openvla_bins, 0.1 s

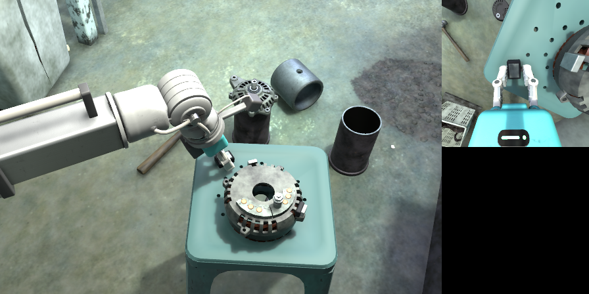R 5 20 835, 30 47 83, 48 68 -55, 25. Camera 1165, -1 -62 -78

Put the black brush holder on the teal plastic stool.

128 128 128 128 129 129 168
